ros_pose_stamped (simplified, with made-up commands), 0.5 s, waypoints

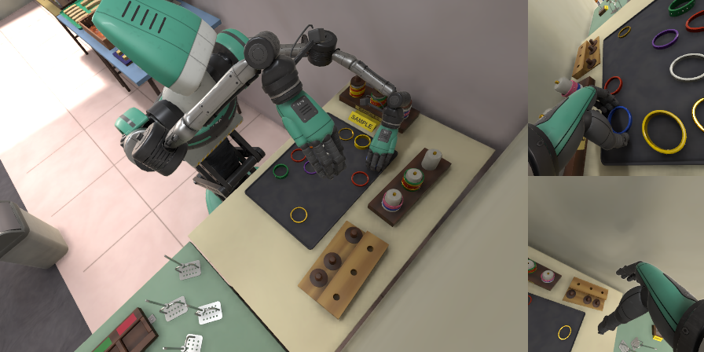R 586 -17 471, 0 0 -100, 99 -17 0, 96, tips 15 -12 123, 21 106 124, 4 106 125, -13 107 122, -28 104 102. L 570 301 19, -1 -1 -100, -21 98 0, 59, tips 15 -11 124, 21 -85 126, 4 -84 125, -12 -85 122, -27 -82 111. Base. Camera 816 -288 985, -46 26 -85, 73 66 -20
right_pose: {position: {x: 0.5862, y: -0.0173, z: 0.4715}, orientation: {x: 0.765, y: 0.644, z: 0.001, w: 0.001}}
right_gripper: {position: 0.0960}
right_thumb: {thumb_x: 0.0150, thumb_y: -0.0120, thumb_z: 0.1231}
right_index: {index_x: 0.0211, index_y: 0.1056, index_z: 0.1242}
right_middle: {middle_x: 0.0040, middle_y: 0.1063, middle_z: 0.1253}
right_ring: {ring_x: -0.0125, ring_y: 0.1067, ring_z: 0.1216}
right_little: {little_x: -0.0281, little_y: 0.1044, little_z: 0.1022}
left_pose: {position: {x: 0.5699, y: 0.3009, z: 0.0188}, orientation: {x: 0.106, y: -0.994, z: 0.002, w: 0.005}}
left_gripper: {position: 0.0588}
left_thumb: {thumb_x: 0.0152, thumb_y: -0.0105, thumb_z: 0.1242}
left_index: {index_x: 0.0212, index_y: -0.0847, index_z: 0.1256}
left_middle: {middle_x: 0.0037, middle_y: -0.0841, middle_z: 0.1253}
left_ring: {ring_x: -0.0125, ring_y: -0.0852, ring_z: 0.1219}
left_little: {little_x: -0.0265, little_y: -0.0822, little_z: 0.1110}
base: {forward: 0.0000, left: 0.0000, turn_left: 0.000}

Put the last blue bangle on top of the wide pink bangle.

right_pose: {position: {x: 0.5860, y: -0.0176, z: 0.4716}, orientation: {x: 0.765, y: 0.644, z: 0.001, w: 0.001}}
left_pose: {position: {x: 0.5698, y: 0.3016, z: 0.0176}, orientation: {x: 0.106, y: -0.994, z: 0.002, w: 0.004}}
left_gripper: {position: 0.0393}
left_thumb: {thumb_x: 0.0151, thumb_y: -0.0117, thumb_z: 0.1242}
left_index: {index_x: 0.0212, index_y: -0.0791, index_z: 0.1256}
left_middle: {middle_x: 0.0047, middle_y: -0.0817, middle_z: 0.1252}
left_ring: {ring_x: -0.0124, ring_y: -0.0767, ring_z: 0.1219}
left_little: {little_x: -0.0275, little_y: -0.0901, little_z: 0.1090}
base: {forward: -0.0001, left: 0.0002, turn_left: 0.000}
